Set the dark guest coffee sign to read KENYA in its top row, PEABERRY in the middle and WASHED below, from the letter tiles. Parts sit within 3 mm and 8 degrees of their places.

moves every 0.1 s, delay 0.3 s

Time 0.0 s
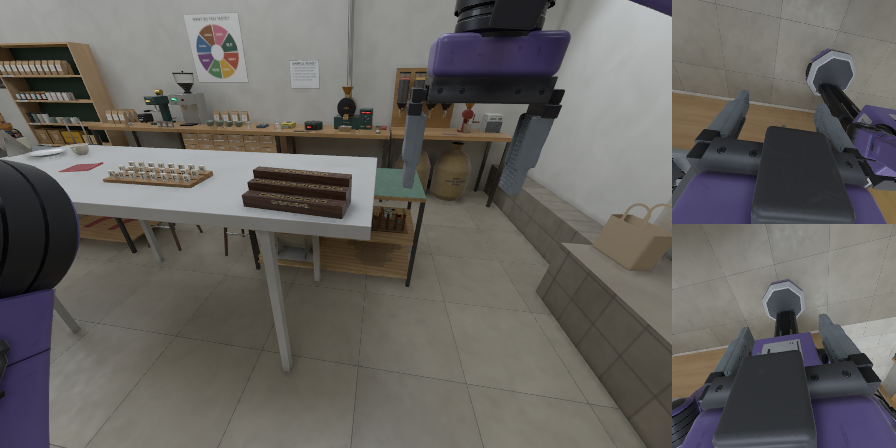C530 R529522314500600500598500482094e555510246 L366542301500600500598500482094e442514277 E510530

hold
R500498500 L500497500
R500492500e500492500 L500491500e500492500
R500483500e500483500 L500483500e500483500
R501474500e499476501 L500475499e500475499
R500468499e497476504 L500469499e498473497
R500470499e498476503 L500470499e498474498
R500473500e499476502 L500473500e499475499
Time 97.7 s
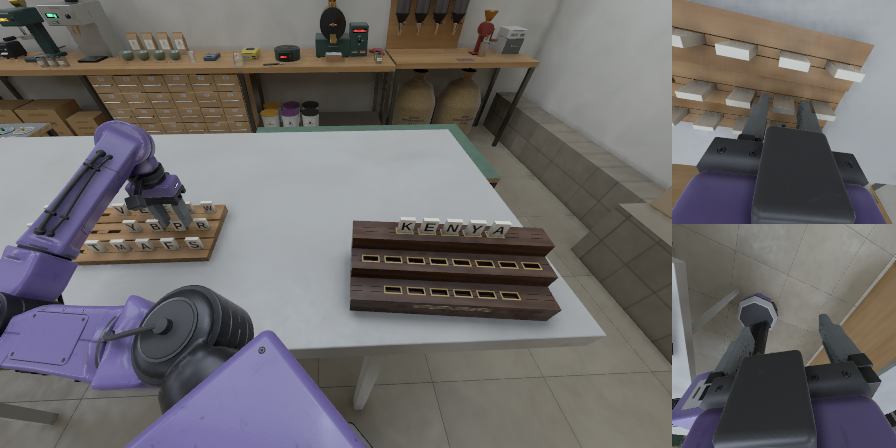C546 R655541205500600500558500418094e594526164 L395612361500600500600500504042e385583282 E545546

hold
hold
L500500500
hold
hold
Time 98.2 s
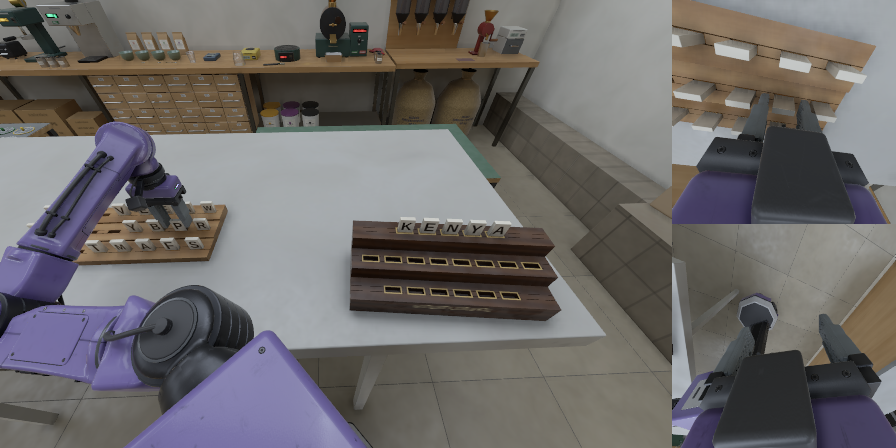C546 R655541205500600500558500418094e594526164 L395612361500600500600500505042e384583282 E545546

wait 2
L500499500
L500493500
L501485500e499492501
L505471500500501500500e498481503
L511459499e498472505
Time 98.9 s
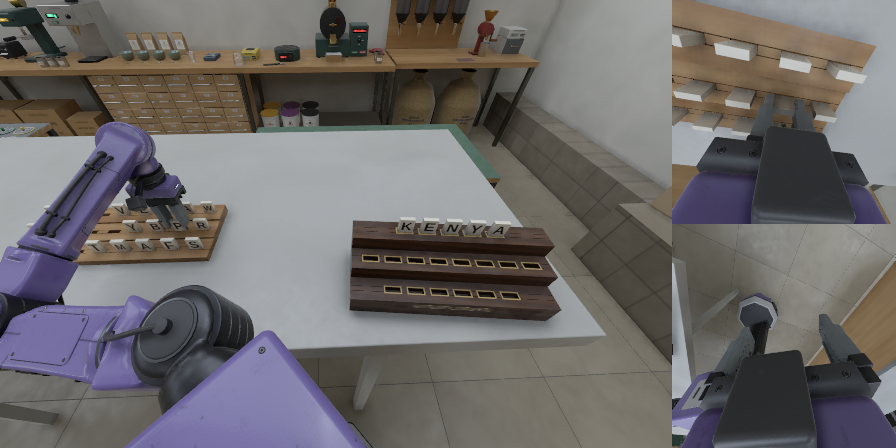C546 R655541205500600500558500418094e594526164 L395612361500600500600500505029e384583282 E545546

L525457498500501500500
L540463496500501500500
L554475495
L561485495500501500500
L564491495e504486519
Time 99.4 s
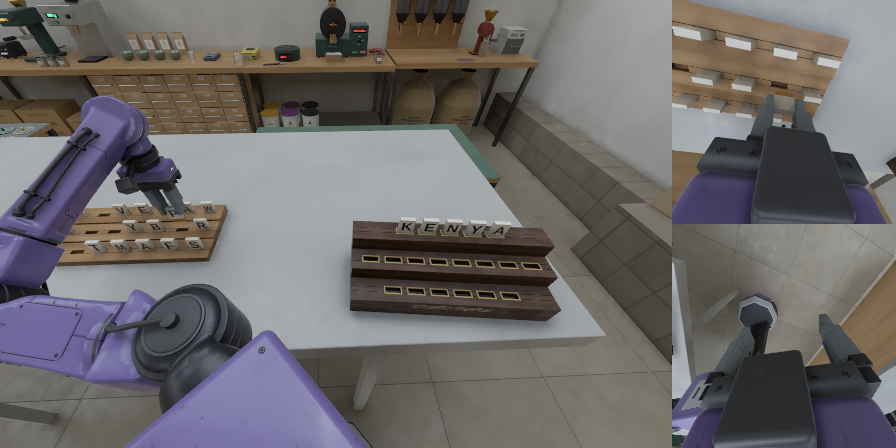C546 R655542205500600500558500418094e594526164 L398599361500600500600500504029e384574284 E545546

L564492495500502499500
L564491495
L564490495
L565489495499501499500
L565489495
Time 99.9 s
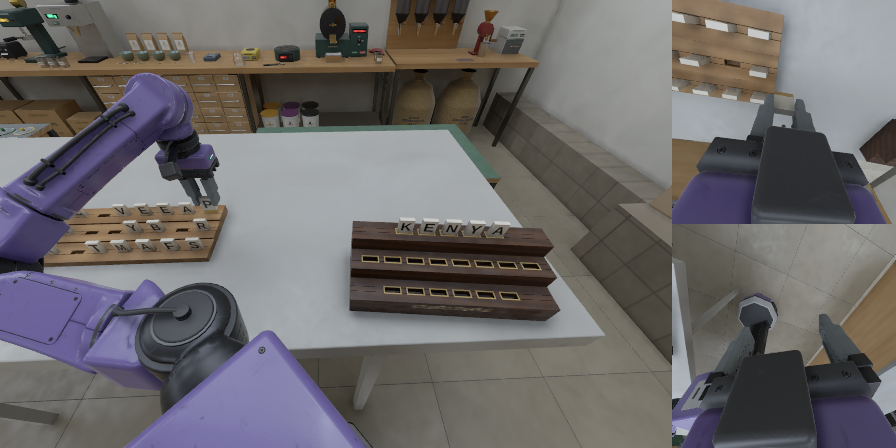C546 R655542205500600500558500418094e594526164 L425591359499600500600501503029e385564290 E545546

L565489495500501499500
L565490494500501499500e526501550
L564490492e533514557
L560490491500501499500e540529561
L546492492e536529548
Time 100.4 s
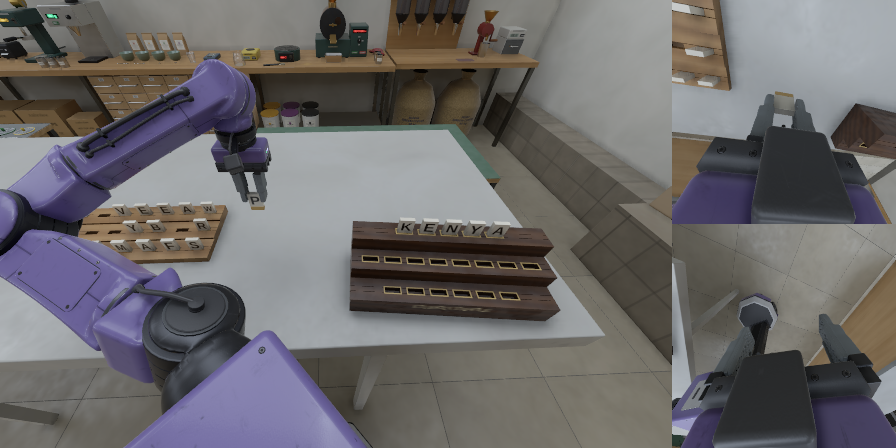C546 R655542205500600500558500418094e594527164 L454586357499600500600501501029e392557307 E545546

L531494495501501499500
L518497495
L514497495
L513497494
Re500500500 L515497495e513500510
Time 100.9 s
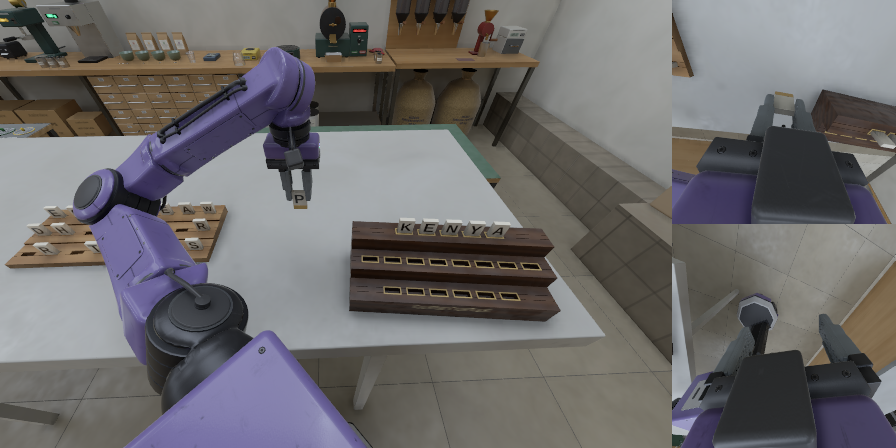C546 R655542205500600500558500418094e594526163 L477583353500600500600500500029e406566329 E545546

L515497496e512496508
L516496496500501500500e511494507
L524495490e518492511
L537494481500501500500e529489517
L547494472500501500500e537482519
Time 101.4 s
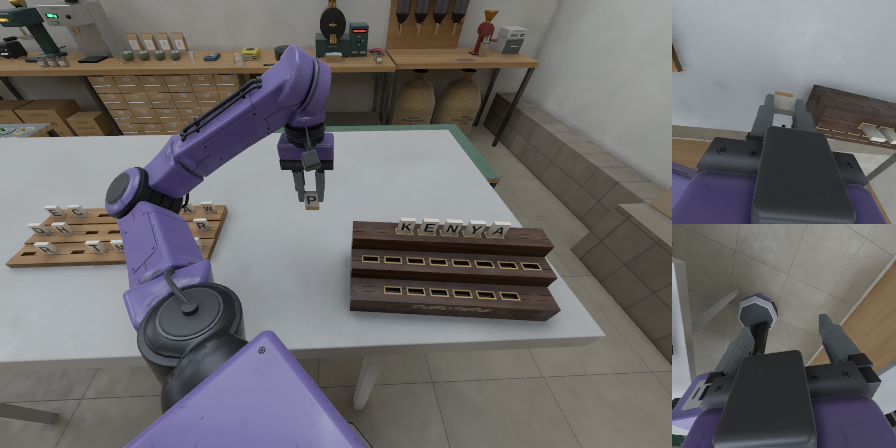C546 R655542205500600500558500418094e594526163 L484582351500600500600500499029e413568335 E545546

L550495465e539479517
L546502460500501499500e534479512
L540511456500501499500e530483509
L530521460500502499500e522486505
L520529470
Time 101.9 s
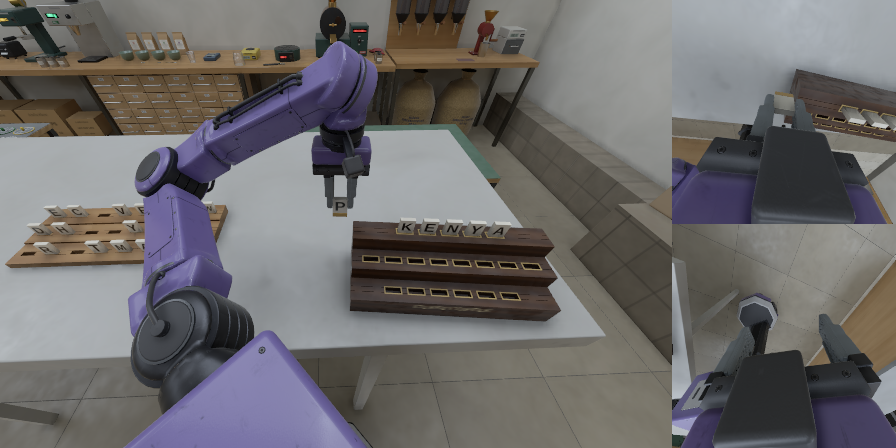C546 R655542205500600500558500418094e594526163 L500579343499600500600501498029e426562342 E545546

L511529483
L505524493499501499500
L502515498499501499500
hold
hold
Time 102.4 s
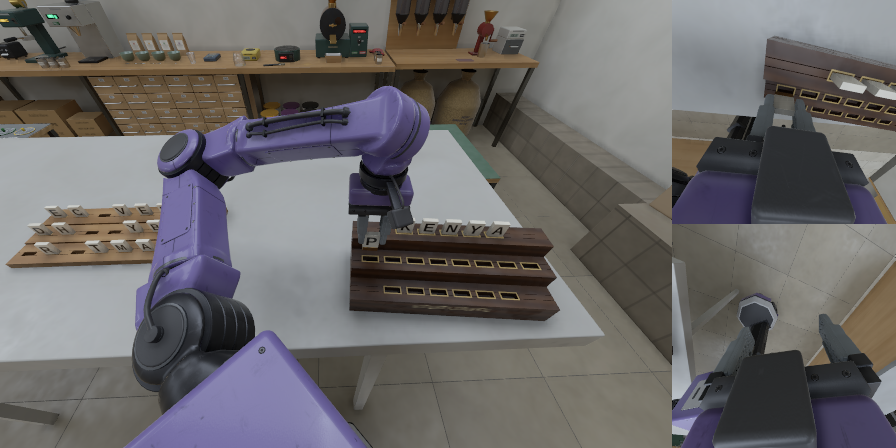C546 R655542205500600500558500418094e594527164 L513589328499600501600501496029e435557345 E545546

hold
hold
hold
hold
hold
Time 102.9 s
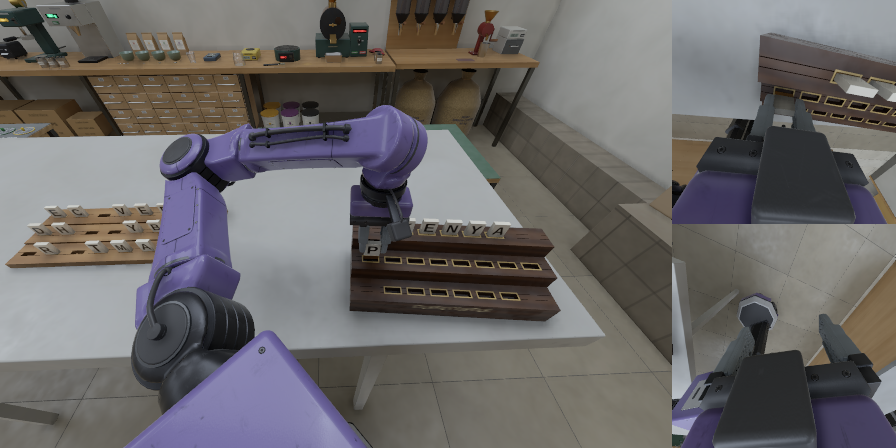C546 R655542205500600500558500418094e594527164 L514592327500600500600500495029e435559345 E545546

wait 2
L500501500
L500502501
L500504502
L500505501
L500506500
L500506500
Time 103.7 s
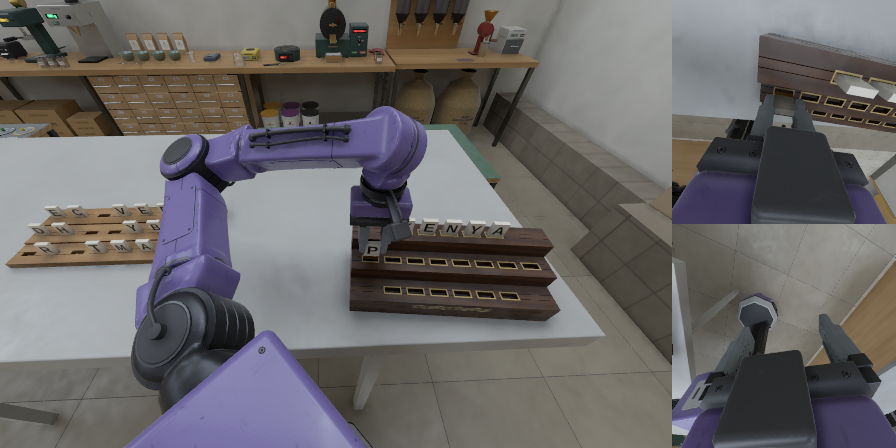C546 R655542205500600500558500418094e594526164 L514593327500600500600500495029e435559345 E545546

L500506500
L500506500
L500507500
L500507500
L499505500
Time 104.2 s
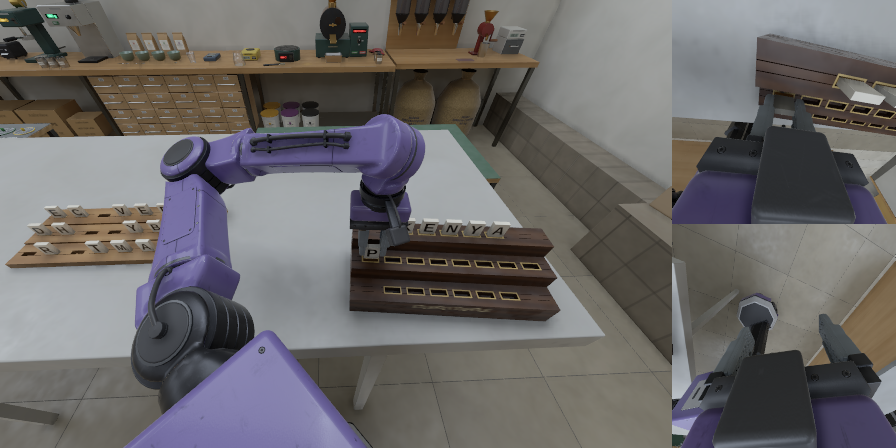C546 R655542205500600500558500418094e594526164 L514596327500600500600500495029e434560345 E545546

hold
hold
hold
hold
L500500501500500500500
hold
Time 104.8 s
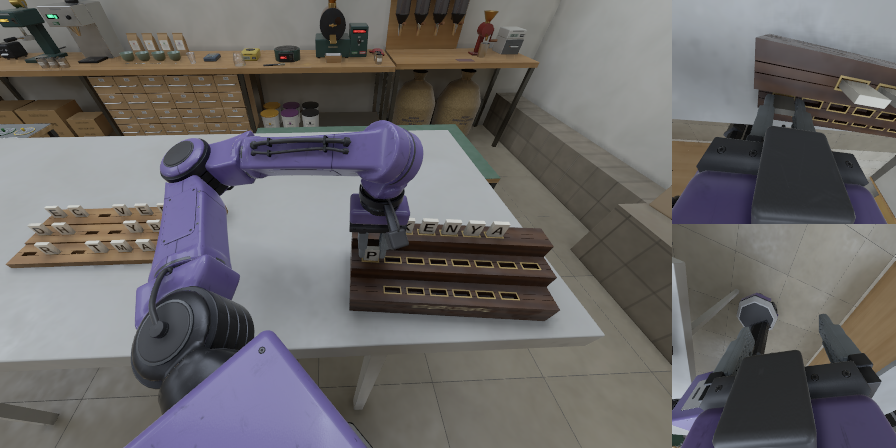C546 R655542205500600500558500418094e594527164 L514597327500600500600500495029e434561345 E545546

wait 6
L500500500500500500510
L500502500500500500507
L500503500
hold
L499500499
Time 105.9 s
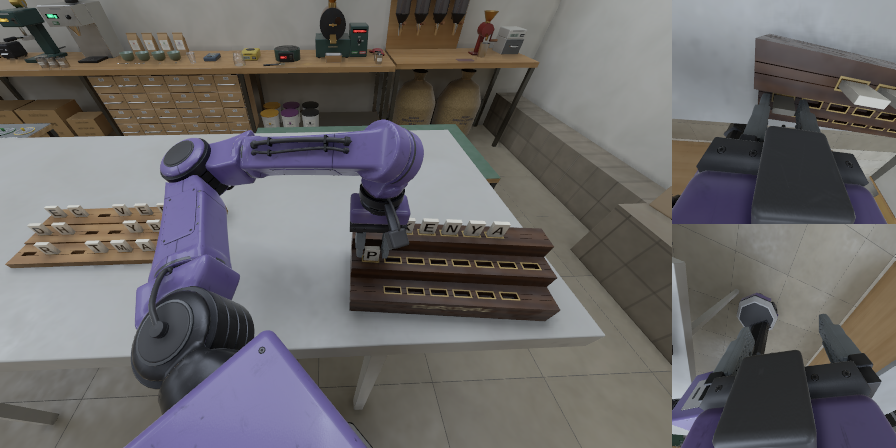C546 R655542205500600500558500418094e594526164 L514597327500600500600500495036e434561345 E545546

L499493499
L499486501
L496478507
L489476514500500500506
L479480528500499500500
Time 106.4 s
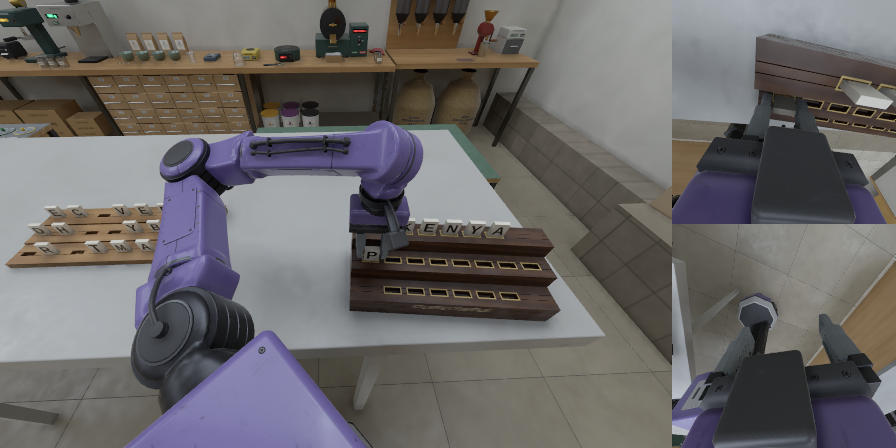C546 R655542205500600500558500418094e594526164 L514596327500600500600500495036e434561345 E545546

L469488538
L460495543
L453499541500499501500
L448502536
L445504530
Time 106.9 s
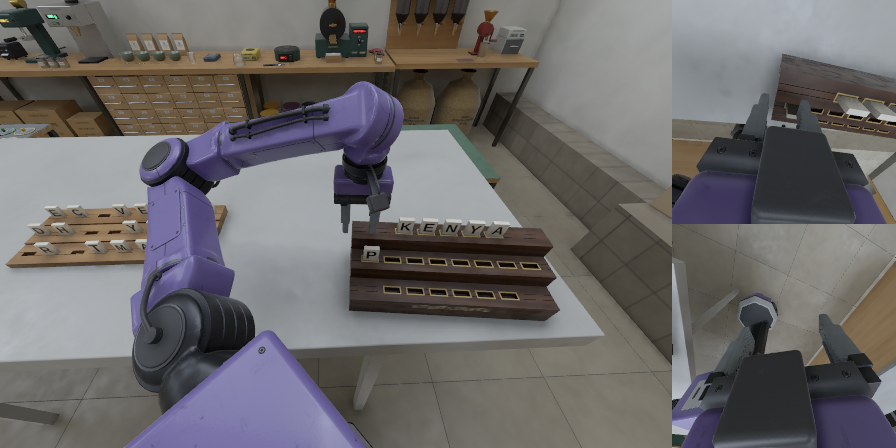C546 R655542205500600500558500418094e594527164 L506588338501600500600499496042e427559343 E545546

L442505524500499501500
L440506520
Re500500500 L438507517500499501500e465521465
L438508515501499501500e465516462
L437508513501498501500e467509458
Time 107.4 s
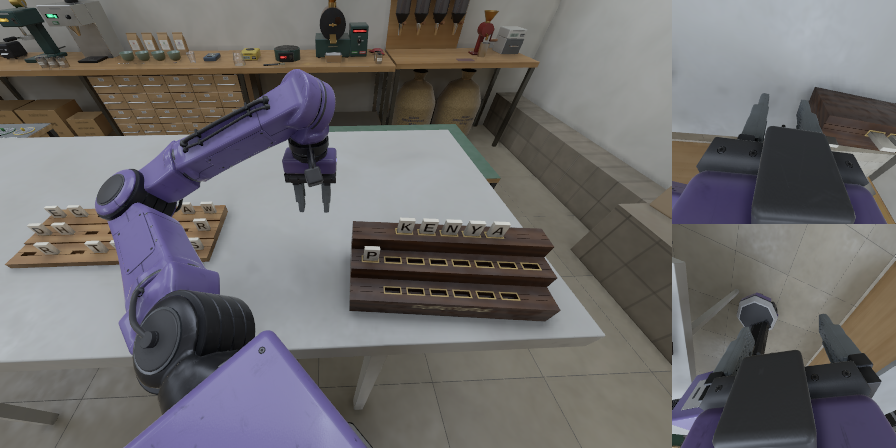C546 R655542205500600500558500418094e594526164 L481589352501600499600499497042e410568333 E545546

L437507512e471503457
L437506511e475500458
L437507511500499501500e478498458
L437507512e483497463
L437507513500499501500e487495467
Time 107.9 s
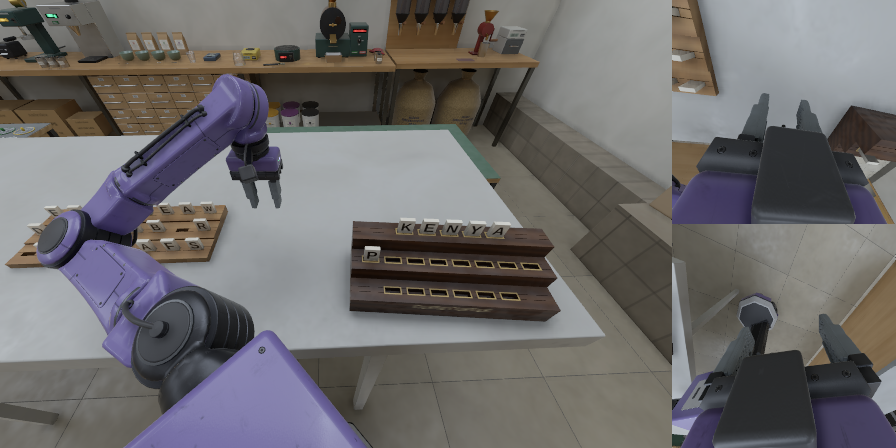C546 R655542205500600500558500418094e594527164 L453593358501600500600499499042e395576315 E545546

L437507513500499501500e489494470
L437507512e492492474
L437506511500499501500e493491477
L437506512501499501500e495491482
L437506512
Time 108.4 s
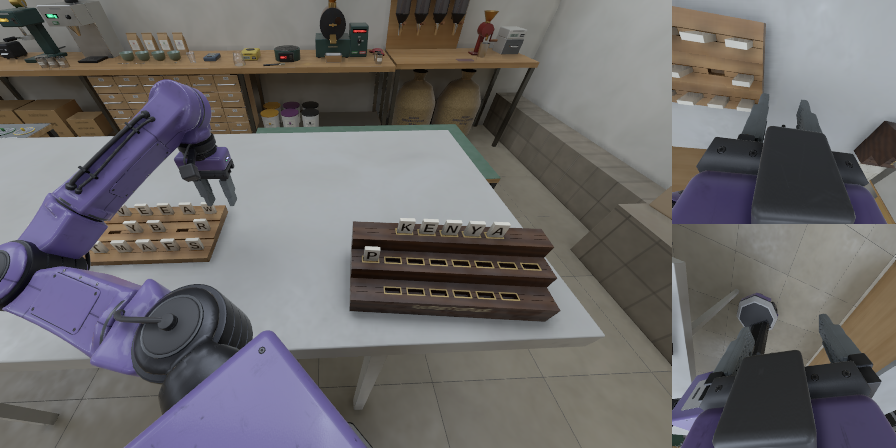C546 R655542205500600500558500418094e594526163 L425596364501600499600499501042e387574298 E545546

L437507512501499501500e498499494
L437506512
L437506513500498501500
L439504513e502500510
L442504512
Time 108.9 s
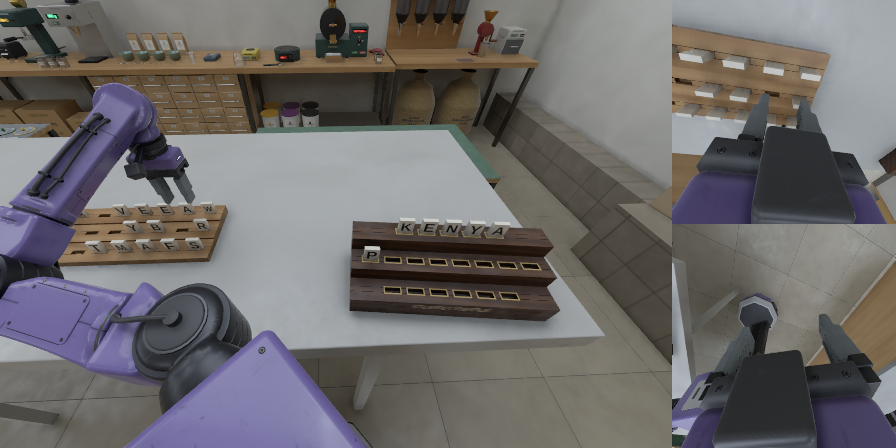C546 R655542205500600500558500418094e594527164 L397599369501600500600499502042e385572291 E545546

L450504510501499501500
L459506508
L473507506
L485507504500499501500
L494505502
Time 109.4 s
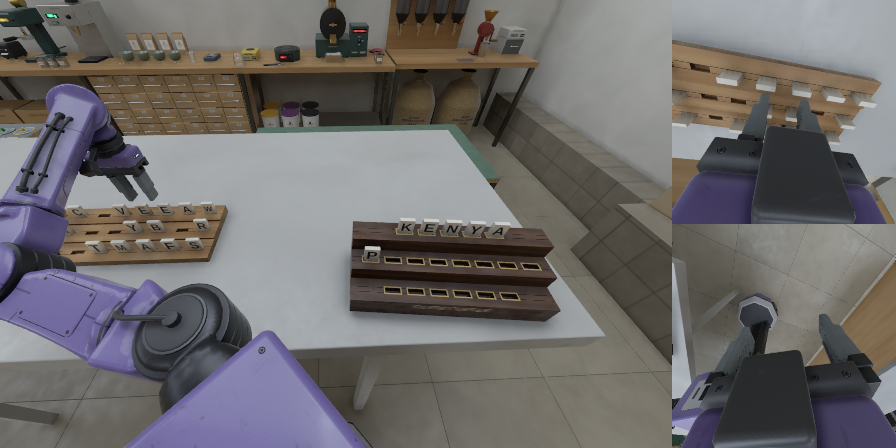C546 R655542205500600500558500418094e594527163 L371601374501600500600499504042e386573295 E545546

hold
hold
hold
hold
hold
hold
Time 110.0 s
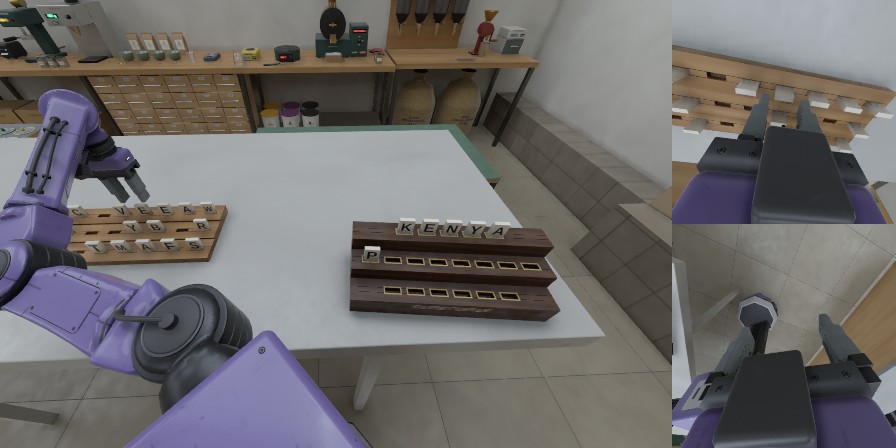C546 R655542205500600500558500418094e594527164 L365603375500600500600500505042e387574298 E545546

L501508501
L501516501
L500521501
L500519500
L500514500
L500508500
L500504500
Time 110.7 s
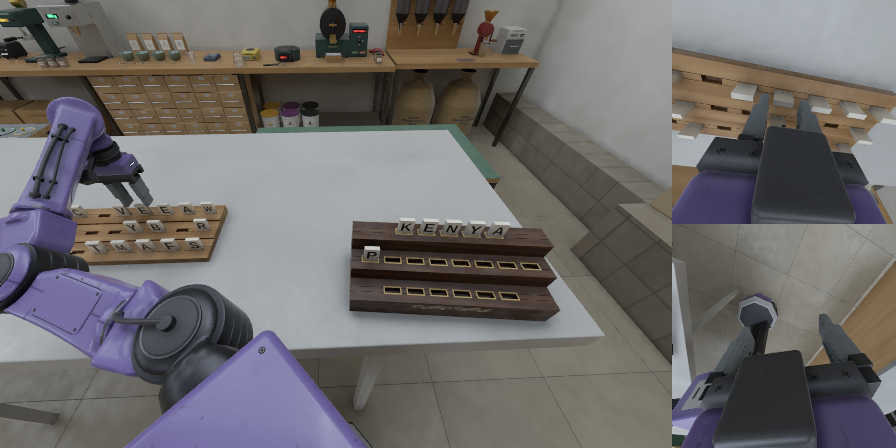C546 R655542205500600500558500418094e594527164 L365608375500600500600500505042e387576298 E545546

hold
hold
L500500500500500500472
hold
hold
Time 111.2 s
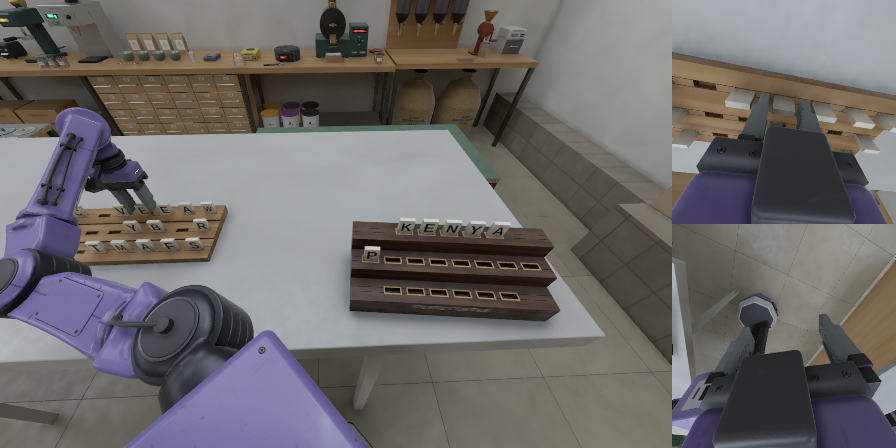C546 R655542205500600500558500418094e594527164 L365612375500600500600500505042e387578297 E545546

hold
L500498500
L500493500
L501484500e501497502
L505470499
L513459497500501500500e498476499
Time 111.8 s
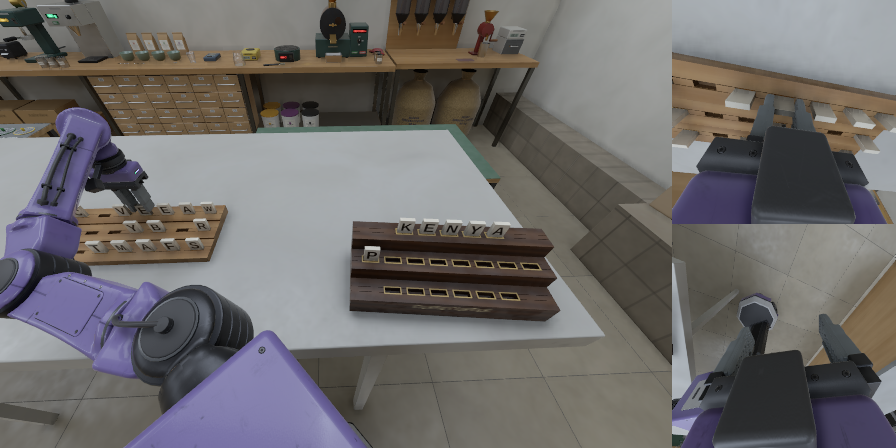C546 R655542205500600500558500418094e594527163 L365612375500600500600500505029e387578297 E545546

Re501499499 L528458494e497466490
L543465491500501500500
L556478489
L563487488500501499500
L565494487
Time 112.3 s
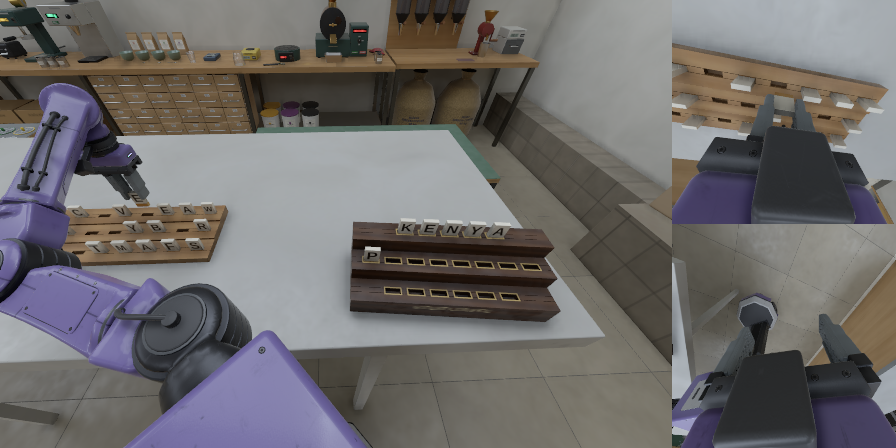C546 R655542205500600500558500418094e594527163 L369599374500600500600500504029e386571296 E545546

L566495487499501499500e500489492
L566495487499501499500
L566494487
L566494487500501499500
L566494487e504491511
